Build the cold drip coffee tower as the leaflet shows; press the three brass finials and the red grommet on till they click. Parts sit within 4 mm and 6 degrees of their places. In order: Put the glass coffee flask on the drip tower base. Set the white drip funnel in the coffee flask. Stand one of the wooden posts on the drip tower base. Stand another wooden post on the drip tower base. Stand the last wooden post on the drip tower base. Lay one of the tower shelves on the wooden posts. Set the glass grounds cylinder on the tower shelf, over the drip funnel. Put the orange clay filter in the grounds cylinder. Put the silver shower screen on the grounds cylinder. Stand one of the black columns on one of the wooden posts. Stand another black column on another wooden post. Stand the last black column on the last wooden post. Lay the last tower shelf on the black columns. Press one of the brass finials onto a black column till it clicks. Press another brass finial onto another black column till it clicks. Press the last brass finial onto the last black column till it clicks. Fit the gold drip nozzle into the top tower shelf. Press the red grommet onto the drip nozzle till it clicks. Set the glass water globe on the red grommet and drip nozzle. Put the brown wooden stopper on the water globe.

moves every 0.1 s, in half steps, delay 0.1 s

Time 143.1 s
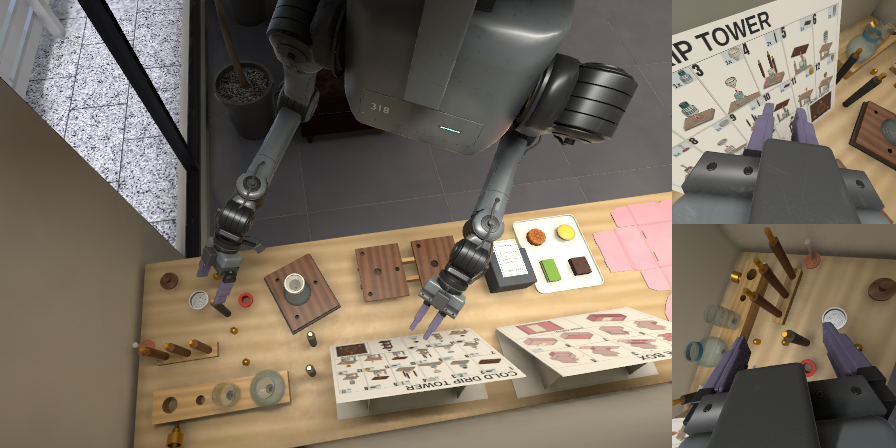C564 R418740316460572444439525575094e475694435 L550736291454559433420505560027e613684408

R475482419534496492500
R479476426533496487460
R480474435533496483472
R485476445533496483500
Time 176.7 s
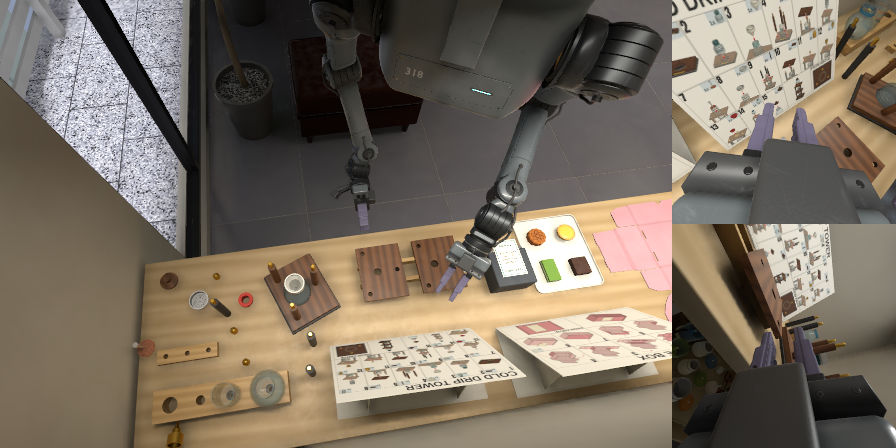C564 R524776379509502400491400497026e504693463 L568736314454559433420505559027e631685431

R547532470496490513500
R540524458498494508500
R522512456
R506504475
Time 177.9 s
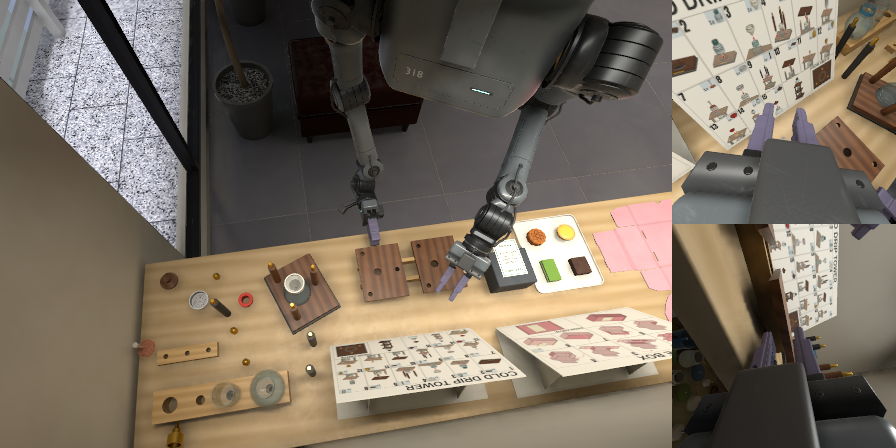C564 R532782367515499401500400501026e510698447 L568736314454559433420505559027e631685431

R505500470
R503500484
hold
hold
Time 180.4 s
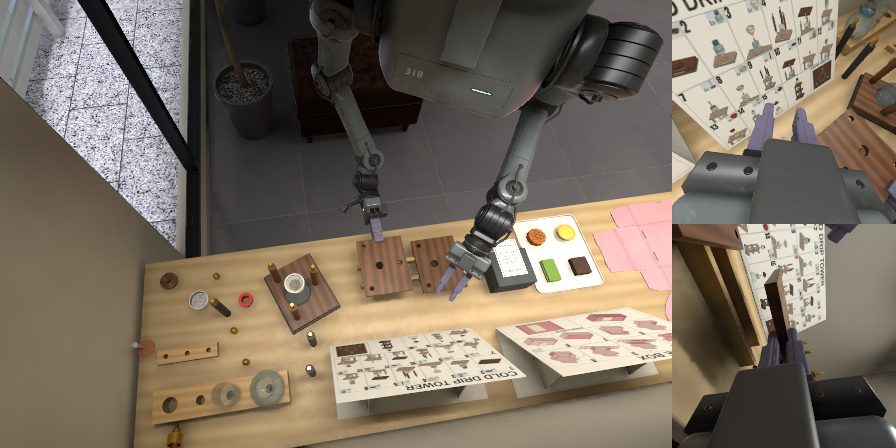C564 R533766362515500401500400500012e497695459 L568735314454559433420505559027e631685431

R500460500e502460501 L500462500e500460500
R500450500e494456505 L500452500e500458500
R500448500e492456506 L500448500e499458502
R500454500e497460503 L500454500e500460500
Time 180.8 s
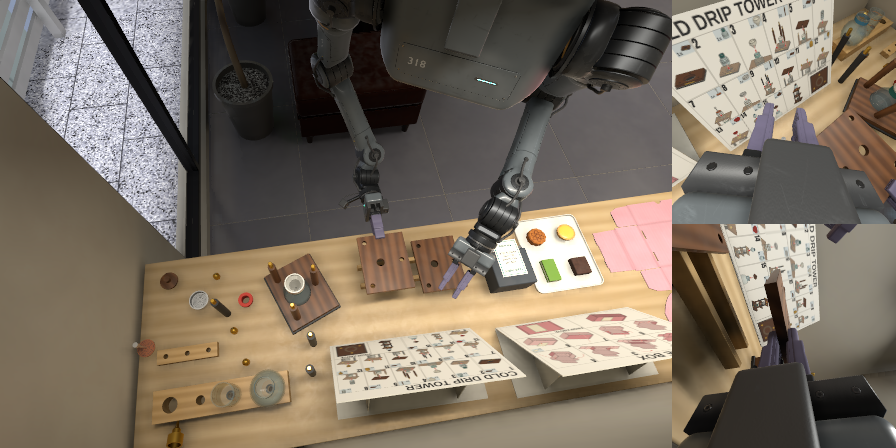C564 R533757362515500401500400500012e497687460 L568727314454559433420505559027e631677431

R502462501e503462499 L500462500e501462498
R500462500e503462499 L500464500e501462498
R500460500e503462499 L500464500e500462500
R500460500e503460499 L498462499e498460499
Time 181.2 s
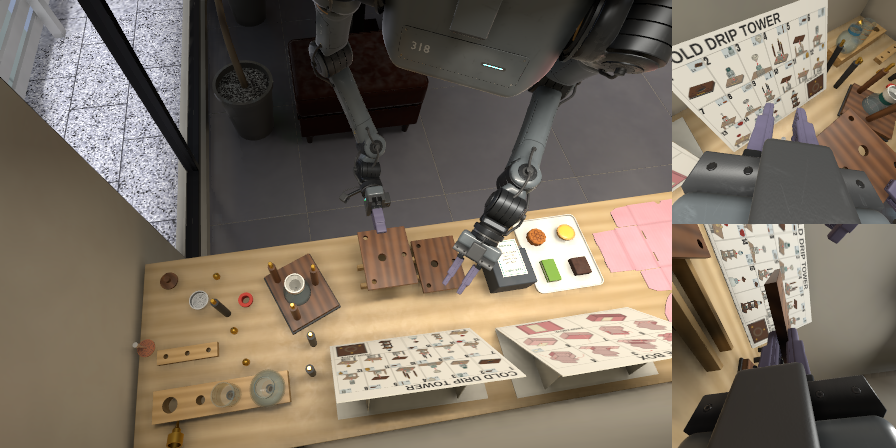C564 R533748362515500401500400500012e496678460 L568718314454559433420505559027e631668431

R500460500e503460499 L501460498e498460499
R501458498e501460498 L501458498e500460500
R501458498e500460500 L500458500e500460500
R500462500e503462499 L500464500e500460500
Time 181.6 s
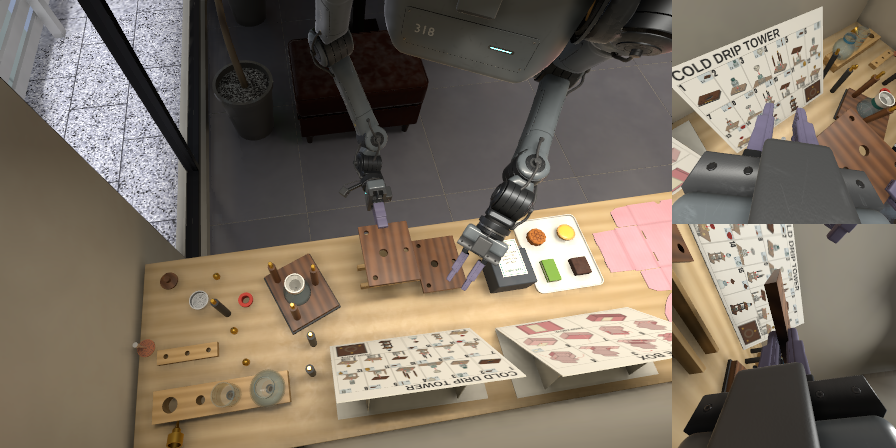C564 R533739362515500401500400500012e496669460 L568709314454559433420505559027e631660431

R500472500e509464492 L500474500e501462498
R500486500e509478490 L500486500e501474498
hold
hold
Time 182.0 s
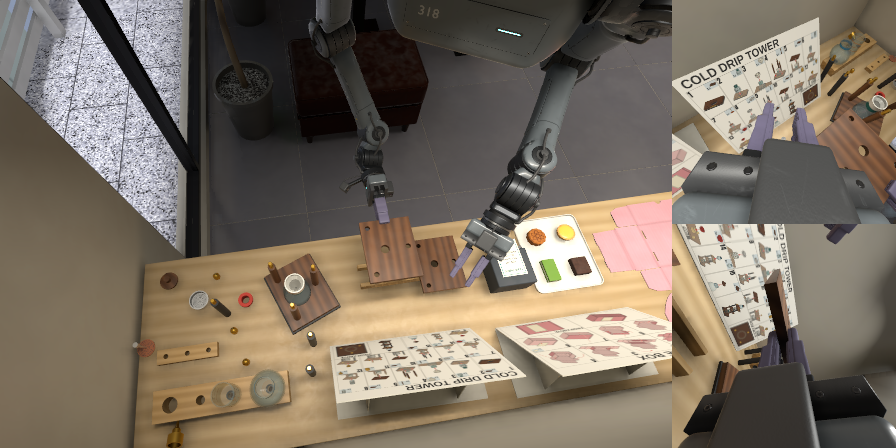C564 R533734362515500401500400500012e498662459 L568703314454559433420505559027e631652431

hold
hold
hold
B501496503
B504488510
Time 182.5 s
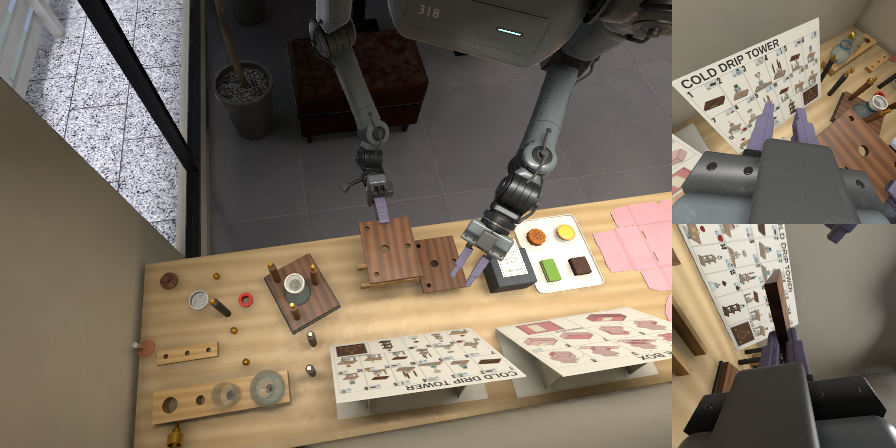C564 R533734362515500401500400500012e498662459 L568703314454559433420505559027e631652431

B507478520
B510468529
B512459537
B515451544
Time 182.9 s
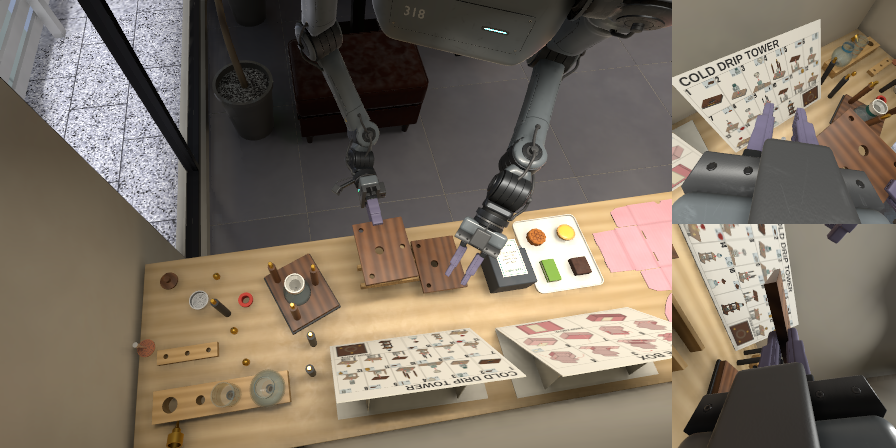C564 R527734361521500402500400500012e486662456 L565703315458559431417505555027e621652435

B517445550
B519441554
B520438557
B520437557
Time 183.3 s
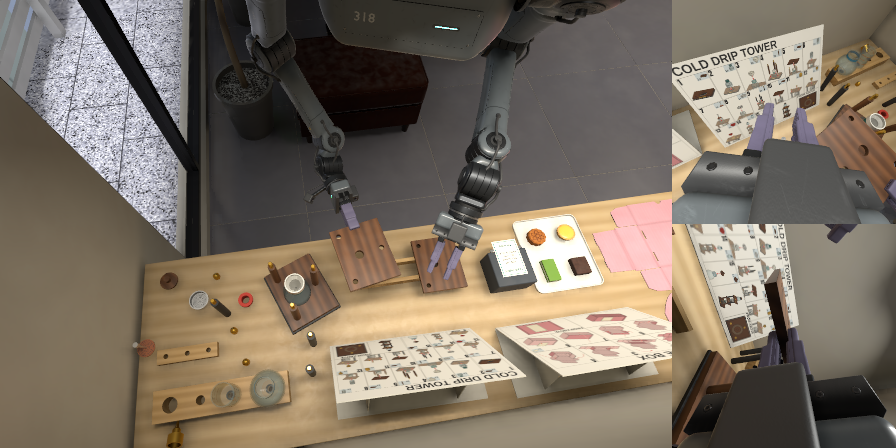C564 R511734357535500406500400500012e456662445 L555703317469559426409505542027e593652444

B520438556
B520440555
B518445551
R503498499 B515451546
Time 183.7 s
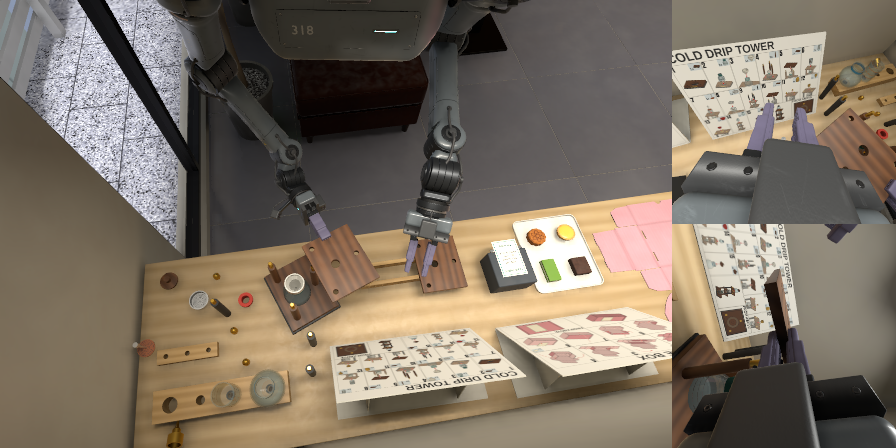C564 R492734349551500414500400500012e424662427 L543703318482559421403505526027e558652450

B513458539
B510466531
B507475522
B504485513
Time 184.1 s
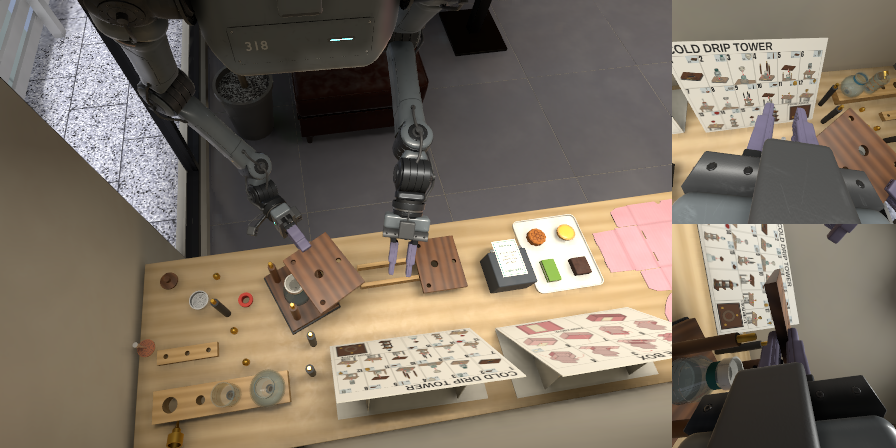C564 R481734342561500421500400500012e403662411 L535703317492559420401505514027e534652450

hold
hold
hold
hold
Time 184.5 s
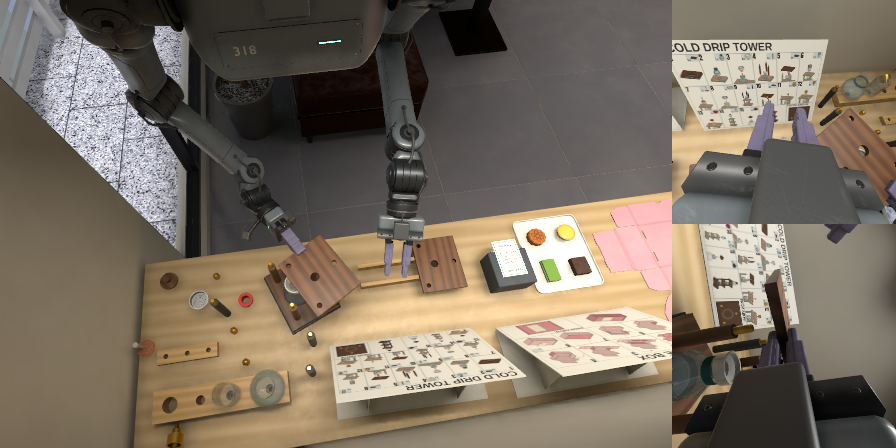C564 R479734341563500422500400500012e399662408 L534703317494559419401505511027e529652449

hold
hold
R478506504498508499500
R453512509498516499500
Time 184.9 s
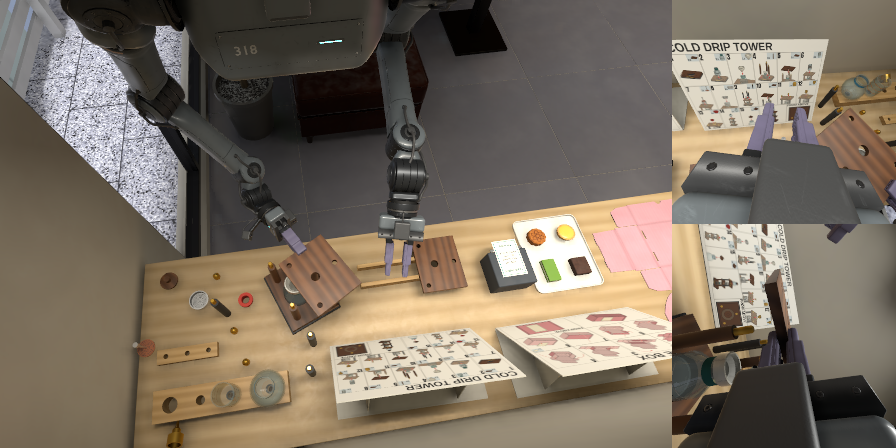C564 R479734341563500422500400500012e400662408 L534703317494559419401505511027e529652449

R442518520500518500500
R443520522500518500500
R461526517501512498500
R485530508
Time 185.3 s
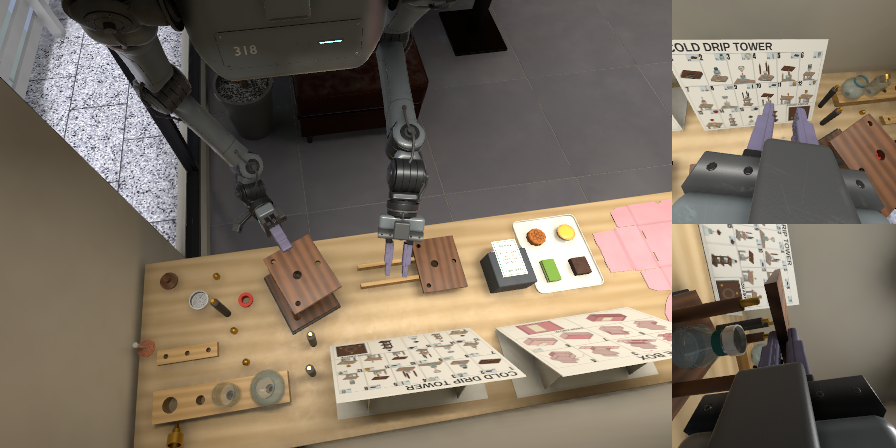C564 R467737344552500415500400500012e404661414 L533703317494559420401505511027e529652449

R498520499
hold
R500500500
hold
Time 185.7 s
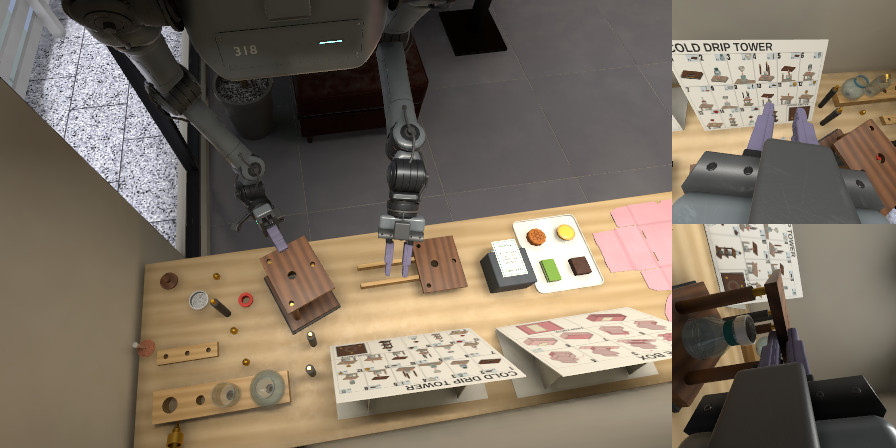C564 R465742345551500414499400499012e408662413 L533703317494559419401505511027e529652449

R501498498498500499500
hold
R500502500
R500510500
R501514498
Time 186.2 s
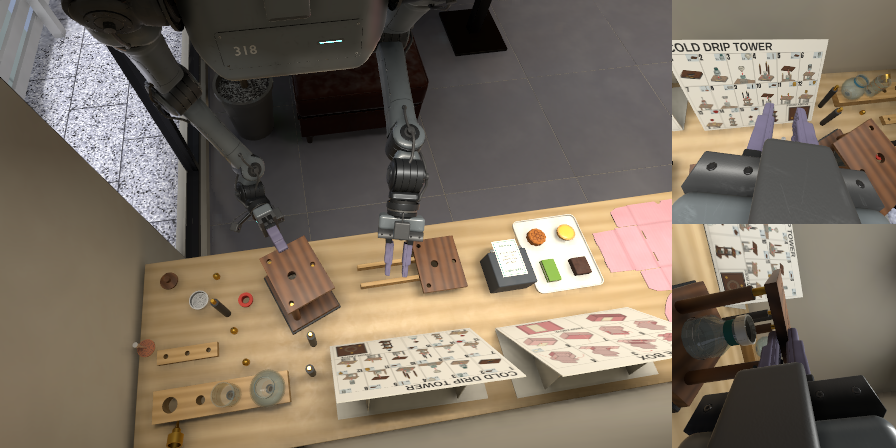C564 R465742345551500414500400500012e409662413 L533703317494559419401505511027e529652449

R501516498
R500514500
R500506500
hold
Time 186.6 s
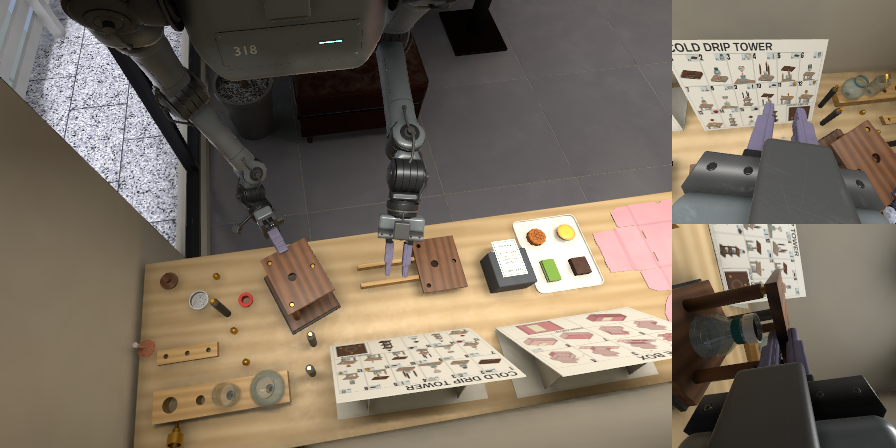C564 R465746345551500414499400500012e413663410 L533703317494559419401505511027e529652449

hold
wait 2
R502498501
hold
hold
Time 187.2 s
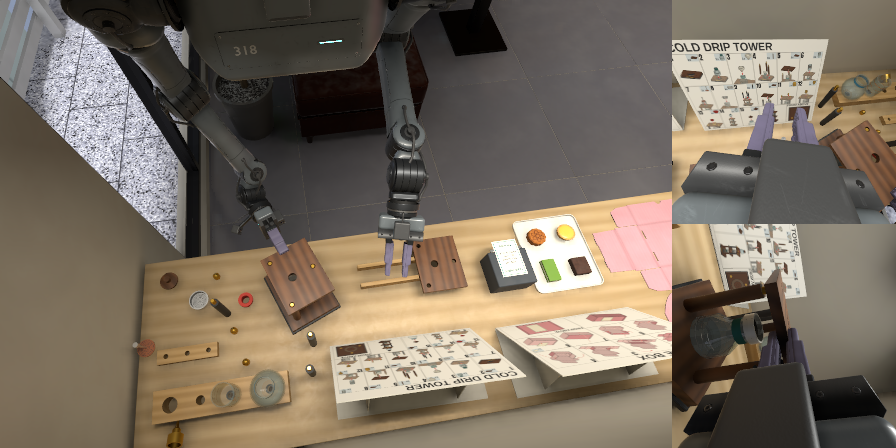C564 R465746345551500414500400500012e413663410 L533703317494559419401505511027e529652449

hold
R500510500
R500518500
R503520499
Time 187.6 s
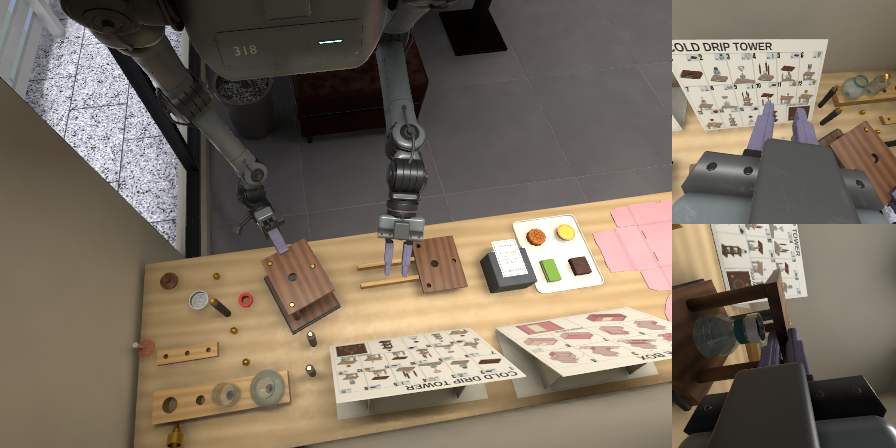C564 R465747345551500414499400500012e415664409 L533703317494559419401505511027e529652449

R501520498
R500512500
hold
R499502502500500500500
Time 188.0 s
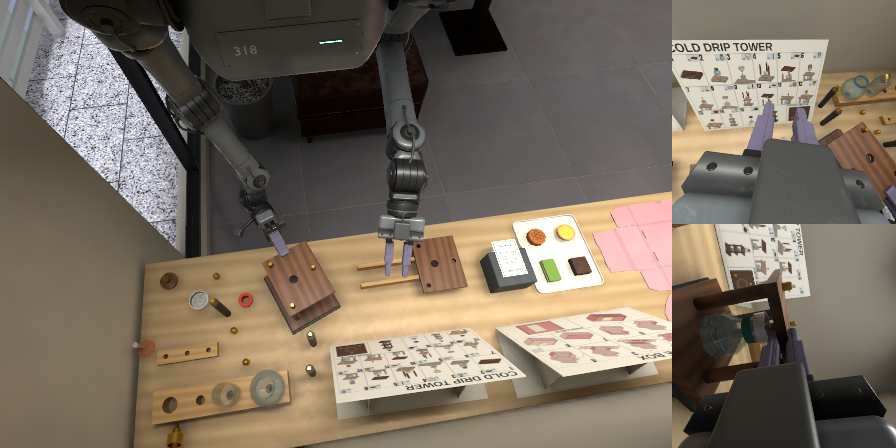C564 R466750345551499414500400501012e420665405 L533703317494559419401505511027e529652449

hold
hold
R500502500502500501514
hold
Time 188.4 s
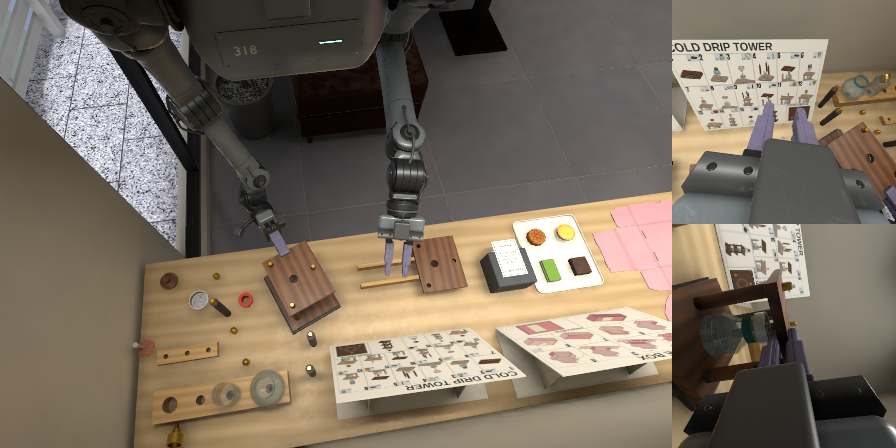C564 R466750345551499414500400501012e421665405 L533703317494559419401505511027e529652449

hold
hold
hold
hold
R487500521
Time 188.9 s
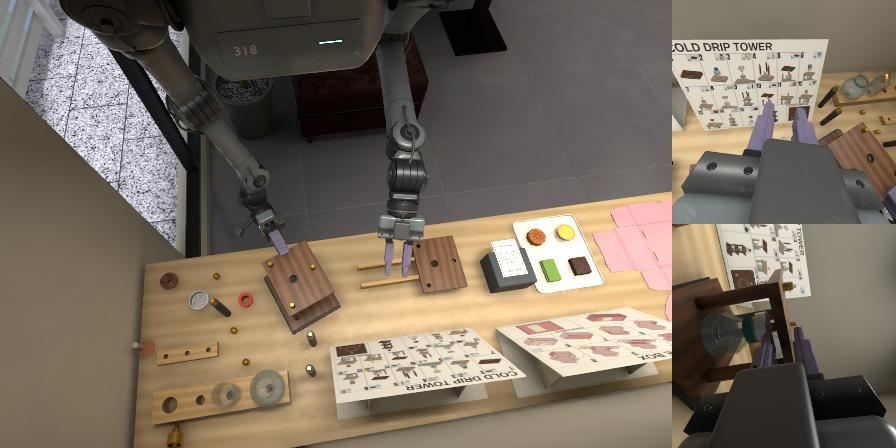C564 R466750345551500414500400500026e420665405 L533703317494559419401505511027e529652449

R472500544
R453498557
R442494547501502498500
R440492517509506492500
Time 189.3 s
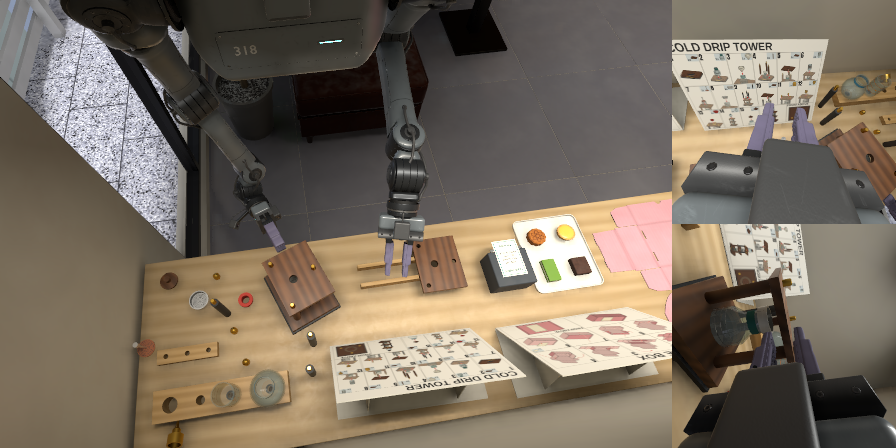C564 R460750353551500414500400500026e418664409 L533703317494559420401505511027e529652449

R448492486515512486540
R459494471520518483540
R468498469523520480540
R472496468525522479540
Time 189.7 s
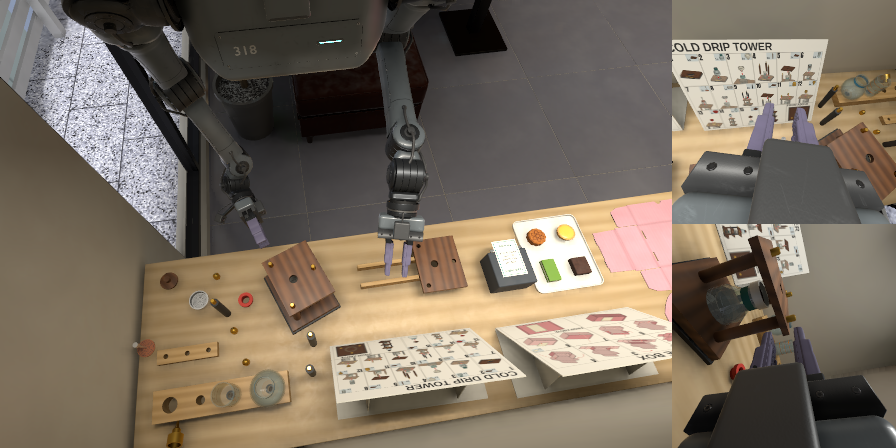C564 R449749352543505410491401490030e410661416 L533703317494559419401505511027e529652449

R470496461525522479533
R470496453525520479500
R468494446525520480500
R468492440525520480500
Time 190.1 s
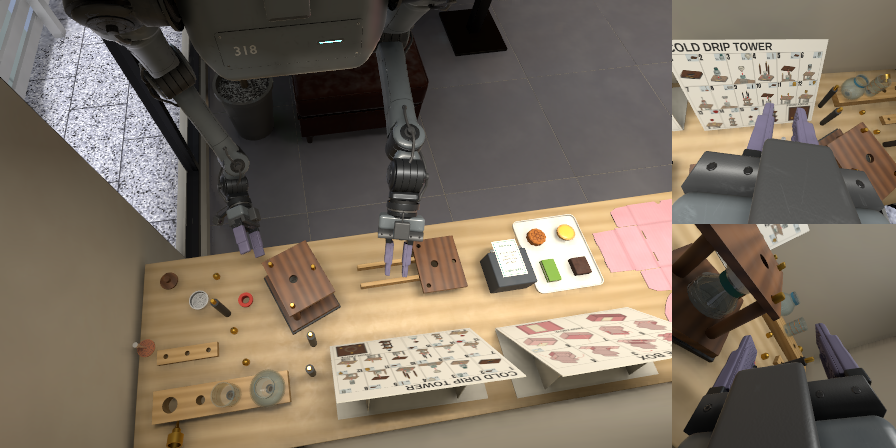C564 R442748344530516406472407475077e405657421 L533703317494559419401505511027e529652449

R471494439525522479500
R474492435524522478500
R476490434523520480500
R479490433525520480500
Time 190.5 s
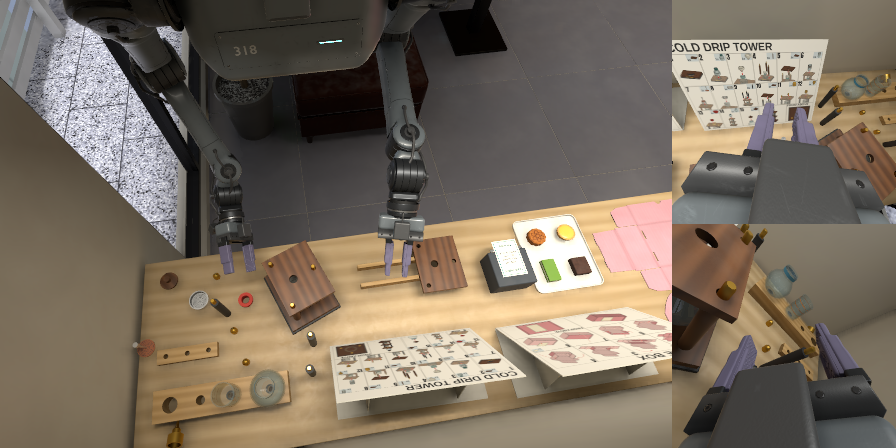C564 R436747330519530406453419465077e400655423 L533703317494559419401505511027e529652449

R481488431525520480500
R484488428525520479500
R487488427525522479500
R490484424525522480500
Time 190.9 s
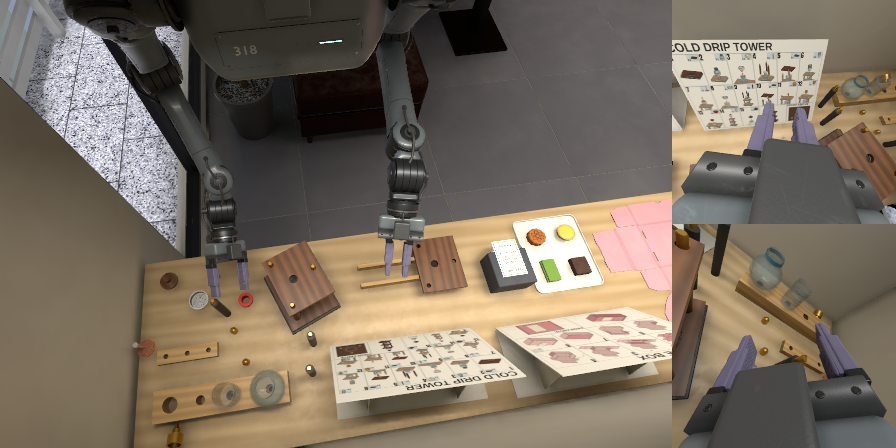C564 R431744315511545411435436460077e399656421 L533703317494559419401505511027e529652449

R494484423525520480500
R495484421525520480500
R498484420525520480500
R502484419527520481500
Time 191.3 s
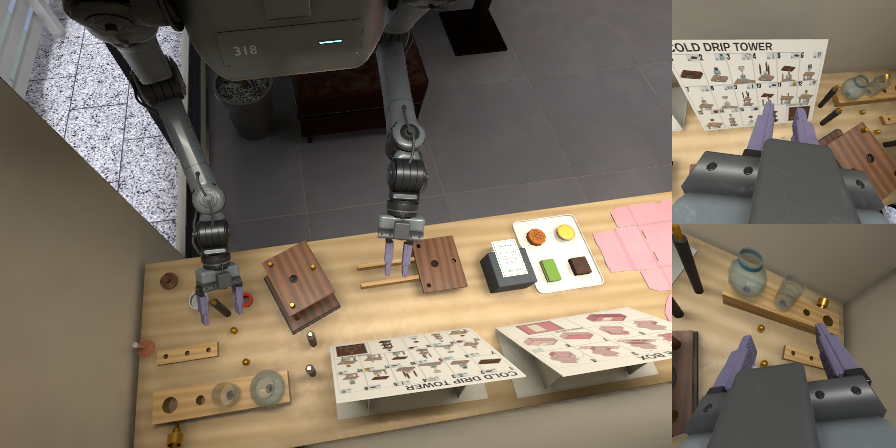C564 R429741298505559420420454461077e402660414 L533703317494559419401505511027e529652449

R501484421527522479500
R503486428525522479500
R503492436525520480500
R504496445525520480500
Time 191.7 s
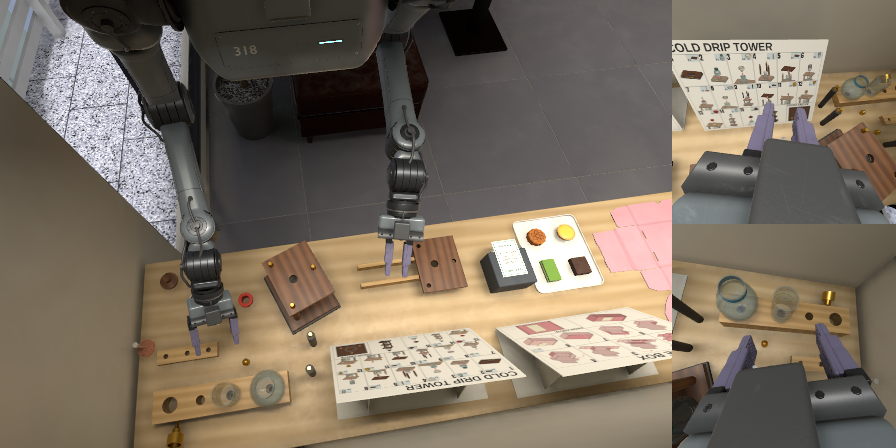C564 R430737281504573432408475468077e407665401 L533703317494559419401505511027e529652449

R503500451525522480500
R503506449525520480500
R504514445522516484500
R505534437514510490500
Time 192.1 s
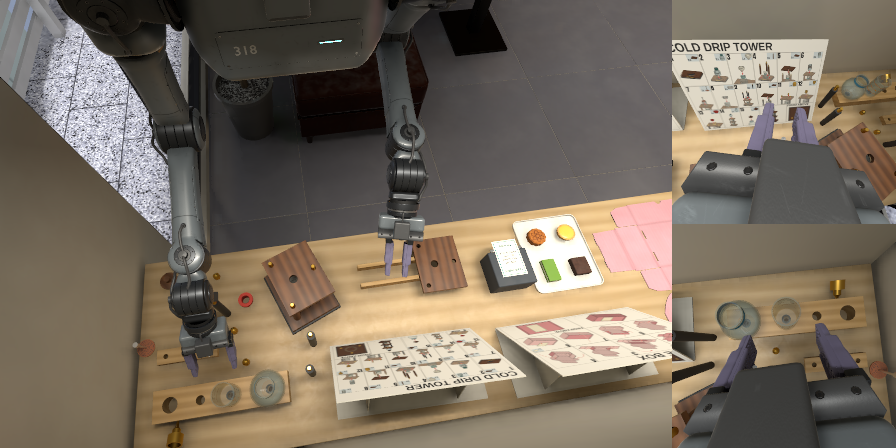C564 R430738269506584446402495480077e415668386 L533703317494559419401505511027e529652449

R505556437
R501560456
R498552480
R499532497
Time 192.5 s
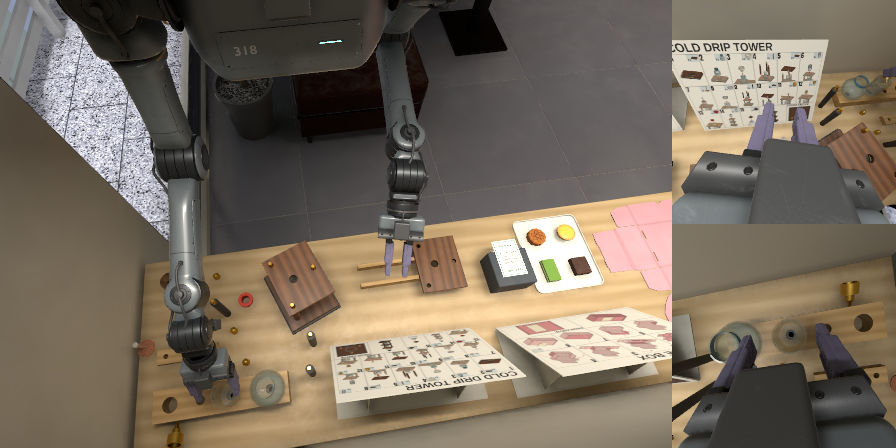C564 R431748256508587451401501485077e419667368 L533703317494559419401505511027e529652449

hold
hold
hold
R498518499
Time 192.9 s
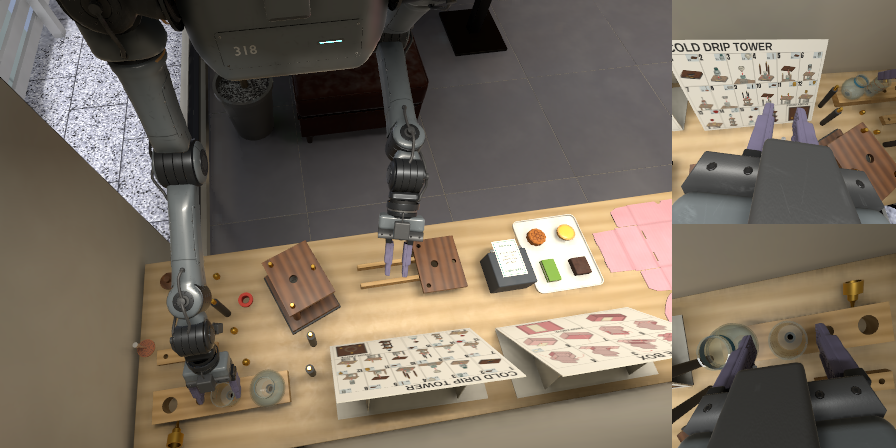C564 R431752256508587451401500484077e419666365 L533703317494559419401505511027e529652449

R497536497
R497546495
R498552499
R499546502
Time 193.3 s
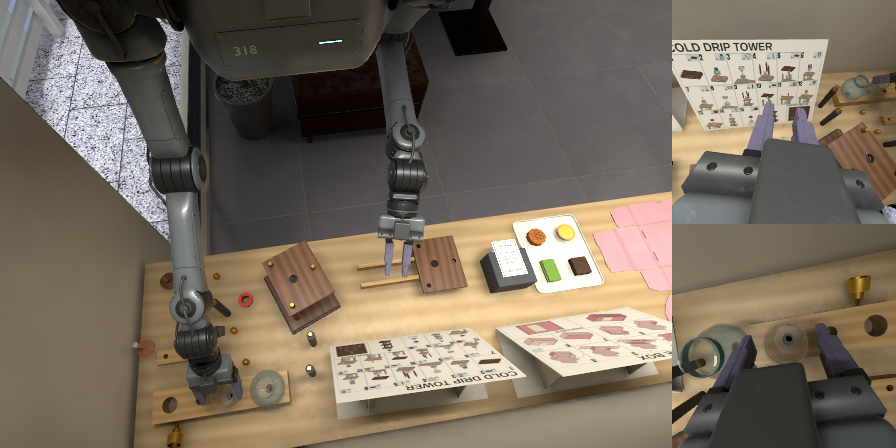C564 R431760255508587451401500484077e419665361 L533703317494559419401505511027e529652449

R500534500
R500518500
hold
hold
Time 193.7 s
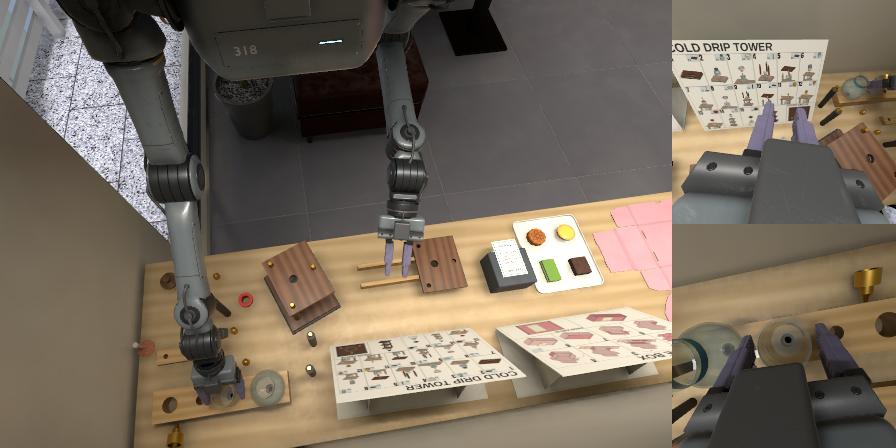C564 R431766256508587451401500484077e420664355 L533703317494559419401505511027e529652449

R500498500500500500470
hold
R500500500
hold
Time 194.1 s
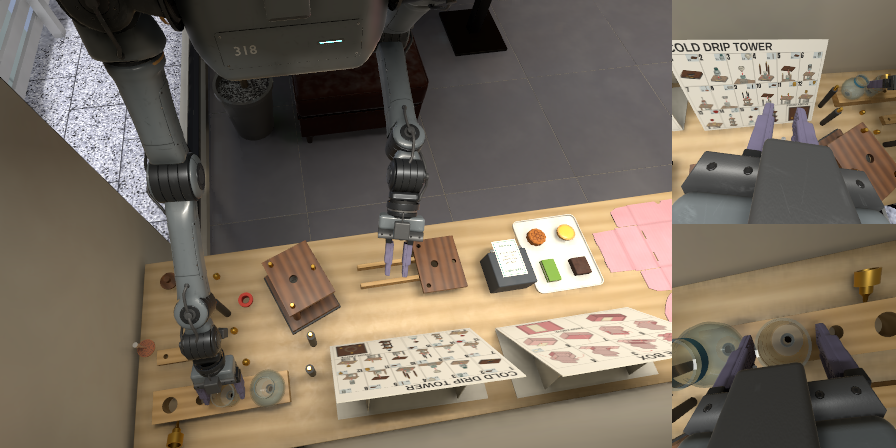C564 R431766256508587451401500484077e420664355 L533703317494559419401505511027e529652449

hold
hold
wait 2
R501478498
R501454498
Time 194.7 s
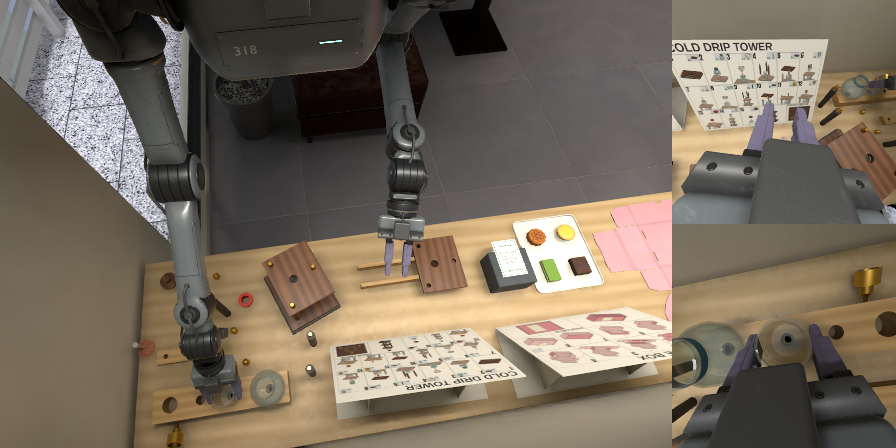C564 R431766256508587451401500484062e420664355 L533703317494559419401505511027e529652449

R499440502
R503436505
R511426518
R520418536498498499500
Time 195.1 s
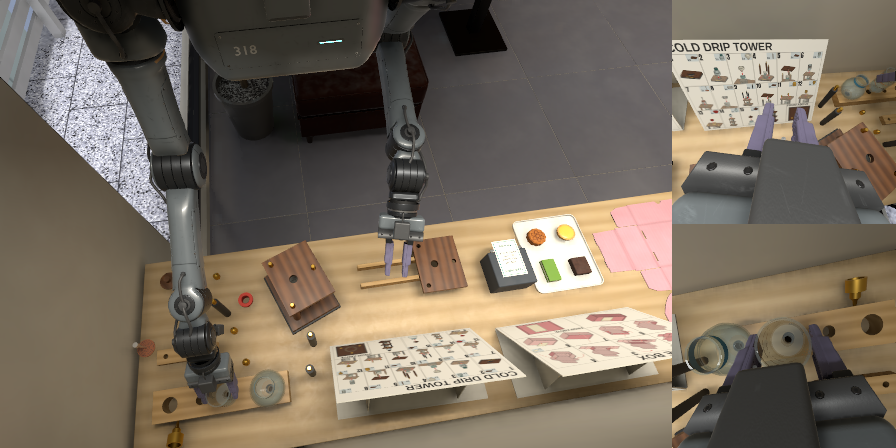C564 R431754256508587451401500485062e419666364 L533703317494559420401505511027e529652449

R534428559496490499500
R546444575494482498500
R551460585492478498500e502500595
R553472587492478498500
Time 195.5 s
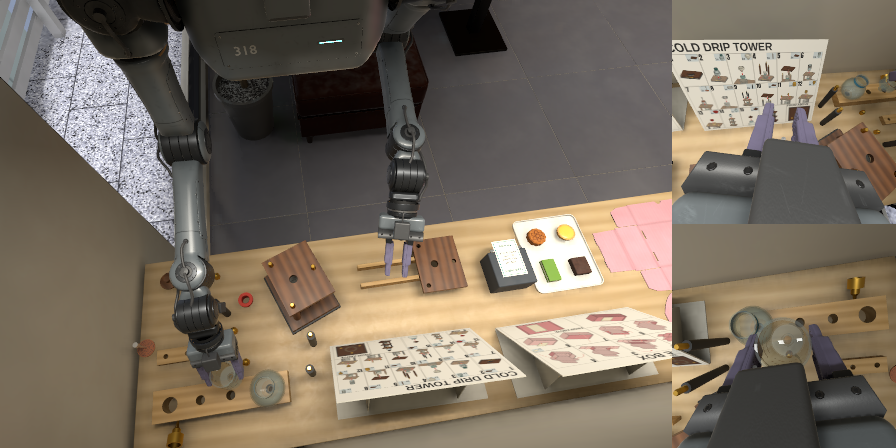C564 R438738268512586450403500478062e418668382 L533703317494559419401505511027e529652449

R554476590494480498500
R552472589494480498500
R552468589496480499500
R553466587500482500500
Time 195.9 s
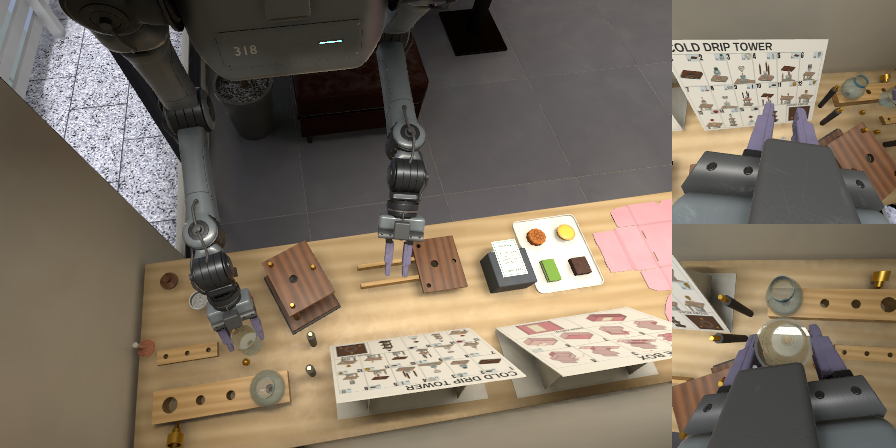C564 R449732288521583448407500463062e418666402 L533703317494559420401505511027e529652449

R551462587504482501500
R551460587505480504500
R548460588505478504500
R548466588507478504500
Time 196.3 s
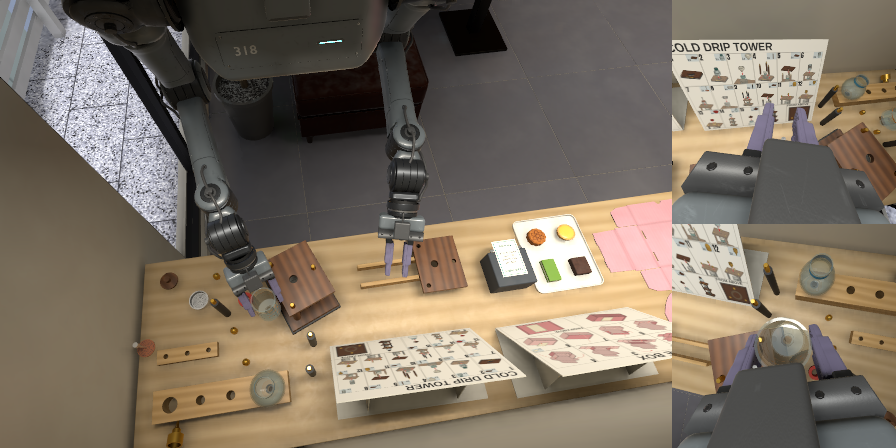C564 R461724307527584453414499450062e414661416 L533703317494559419401505511027e529652449

R546490583506482502500
R541516571504486501500
R526536546
R511540520
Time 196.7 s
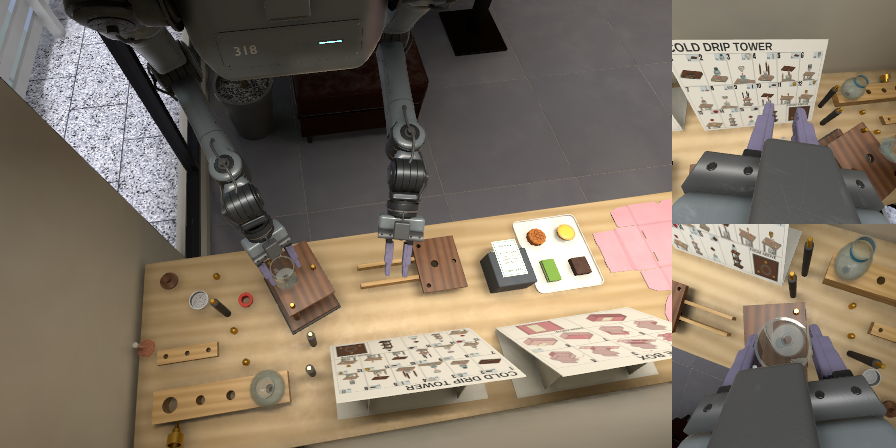C564 R471721325531586460421500438062e409657424 L533703317494559420401505511027e529652449

R503526505
hold
hold
hold
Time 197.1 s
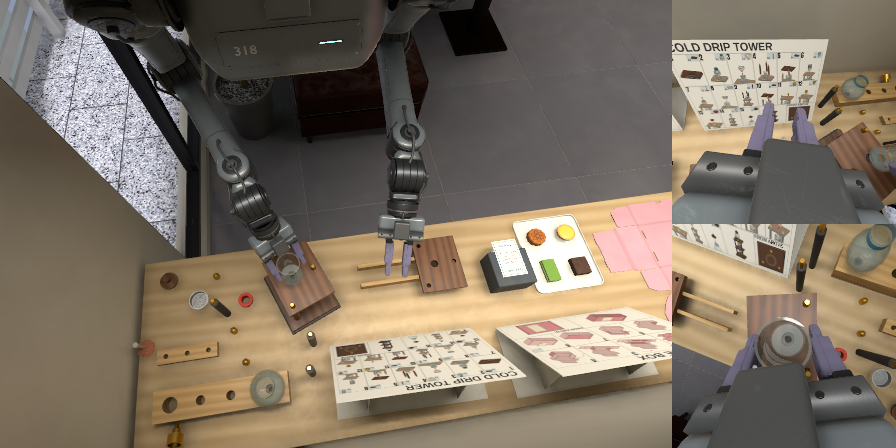C564 R472727328531586461422500438062e409657424 L533703317494559419401505511027e529652449

R501508498
R501516498502500501500
R501520498e509502497
R500520500e509502499
